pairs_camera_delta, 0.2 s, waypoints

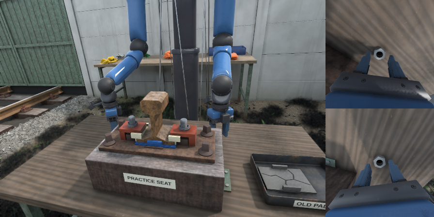R -234 103 900, 7 91 40, -26 -37 89, 50. L 243 113 791, 7 91 40, 96 -17 22, 50. Base. Camera 486, -7 -91 -40

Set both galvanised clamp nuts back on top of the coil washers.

R: position x=+2 y=+23 z=+10 rotation rx=-0.2 ry=+0.2 rz=-0.1 | L: position x=+2 y=+23 z=+10 rotation rx=+0.0 ry=+0.4 rz=+0.2 | base forward=+0 left=+0 turn_left=+0.0
